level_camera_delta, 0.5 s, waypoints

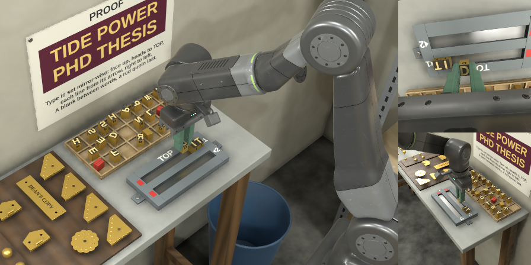R 50 1088 1029, 0 100 0, -73 0 -68, 15. Camera 1149, 6 71 70, 100 -8 0

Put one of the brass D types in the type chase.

R501515499500498500485
